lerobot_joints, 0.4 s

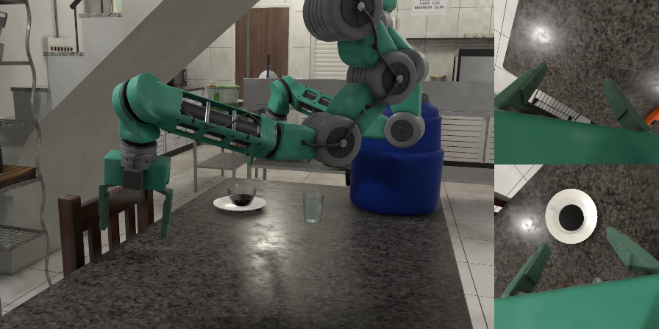R joints 6 -44 29 125 140 107 -19, 337 -299 965, 36 -14 -92, -37 -93 0, 104. L joints 40 -37 67 78 141 131 -156, 338 462 974, 16 -8 -98, -94 -33 -12, 104. Torso joints 397. Base. Camera -161 1221 1283, 33 -92 -21, -94 -34 1
{"right_j1.pos": 6.4, "right_j2.pos": -44.0, "right_j3.pos": 29.0, "right_j4.pos": 124.5, "right_j5.pos": 140.4, "right_j6.pos": 106.7, "right_j7.pos": -19.1, "right_grip.pos": 100, "left_j1.pos": 39.6, "left_j2.pos": -37.2, "left_j3.pos": 67.4, "left_j4.pos": 78.3, "left_j5.pos": 141.4, "left_j6.pos": 131.4, "left_j7.pos": -155.9, "left_grip.pos": 100, "t1.pos": 396.5, "forward.pos": 0.0, "left.pos": 0.0, "turn_left.pos": 0.0}

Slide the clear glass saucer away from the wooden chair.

{"right_j1.pos": 6.4, "right_j2.pos": -43.9, "right_j3.pos": 29.0, "right_j4.pos": 124.5, "right_j5.pos": 140.4, "right_j6.pos": 106.6, "right_j7.pos": -19.1, "right_grip.pos": 100, "left_j1.pos": 39.6, "left_j2.pos": -37.1, "left_j3.pos": 67.3, "left_j4.pos": 78.2, "left_j5.pos": 141.5, "left_j6.pos": 131.3, "left_j7.pos": -155.8, "left_grip.pos": 100, "t1.pos": 396.5, "forward.pos": -81.5, "left.pos": 34.5, "turn_left.pos": -10.3}
